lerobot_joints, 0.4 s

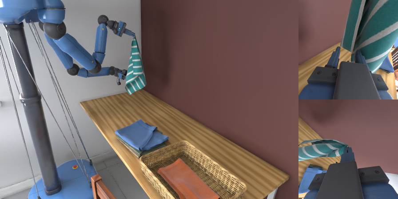R joints -29 37 126 -39 -102 -69, 606 -86 655, 88 -22 -42, 36 -27 89, 2. L joints -5 14 74 79 -53 -84, 639 -4 295, 53 -83 -18, -84 -54 0, 49. Torso joints 840. Base. Camera -49 -1488 805, 45 80 -39, 87 -49 0
{"right_j1.pos": -28.7, "right_j2.pos": 37.0, "right_j3.pos": 126.1, "right_j4.pos": -39.2, "right_j5.pos": -102.4, "right_j6.pos": -68.6, "right_grip.pos": 2, "left_j1.pos": -4.5, "left_j2.pos": 14.3, "left_j3.pos": 73.9, "left_j4.pos": 78.7, "left_j5.pos": -53.1, "left_j6.pos": -84.4, "left_grip.pos": 52, "t1.pos": 839.8, "forward.pos": 0.0, "left.pos": 0.0, "turn_left.pos": 0.0}

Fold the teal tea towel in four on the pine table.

{"right_j1.pos": -28.7, "right_j2.pos": 37.0, "right_j3.pos": 126.2, "right_j4.pos": -39.2, "right_j5.pos": -102.3, "right_j6.pos": -68.5, "right_grip.pos": 0, "left_j1.pos": -4.8, "left_j2.pos": 14.2, "left_j3.pos": 74.0, "left_j4.pos": 78.6, "left_j5.pos": -52.9, "left_j6.pos": -84.4, "left_grip.pos": 52, "t1.pos": 839.8, "forward.pos": 0.1, "left.pos": 0.0, "turn_left.pos": 0.0}
